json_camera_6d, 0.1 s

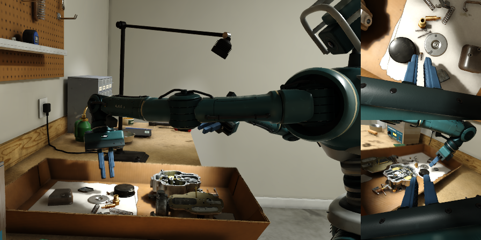R 78 27 1047, -72 27 -63, -66 -55 51, 12. L -209 155 909, 15 96 -22, -95 8 -31, 12. Camera 368, 6 -99 -16
{"right": {"position": [0.078, 0.027, 1.047], "rotation": [0.208, -0.790, -0.576, -0.659, -0.549, 0.515], "gripper": 0.012}, "left": {"position": [-0.209, 0.155, 0.909], "rotation": [0.283, -0.256, -0.924, -0.947, 0.078, -0.311], "gripper": 0.012}}

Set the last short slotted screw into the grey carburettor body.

{"right": {"position": [0.078, 0.027, 1.047], "rotation": [0.209, -0.790, -0.576, -0.659, -0.549, 0.514], "gripper": 0.012}, "left": {"position": [-0.210, 0.156, 0.908], "rotation": [0.286, -0.254, -0.924, -0.947, 0.070, -0.313], "gripper": 0.012}}
